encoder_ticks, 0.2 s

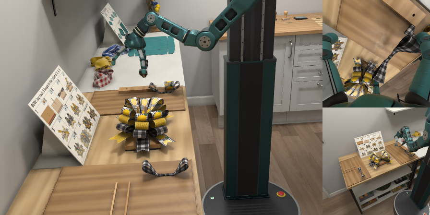R joints 109 36 82 17 -70 160, -75 -557 1061, 1 -17 -99, -3 99 -17, 148, tips 0 -95 144, 84 49 144, -85 49 144. Torso joints 812. Base. Camera 1625 -379 1633, -90 -3 -42, 0 100 -7
3293,2452,2977,2242,1248,3872,148,0,-95,144,84,49,144,-85,49,144,812,0,0,2048

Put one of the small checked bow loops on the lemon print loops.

3292,2451,2978,2240,1248,3873,148,0,-95,144,76,45,148,-77,44,149,812,5,0,2048
